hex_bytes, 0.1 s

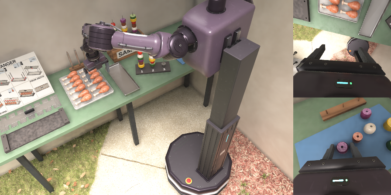R 241 1217 1554, -11 71 70, 99 0 16, 51. L -330 952 1000, 0 100 0, 78 0 63, 110. Base. Camera 1245, -5 76 65, 100 7 0

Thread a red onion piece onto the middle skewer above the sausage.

7FB7FC80A800800800B2F800800800800800800000800800800
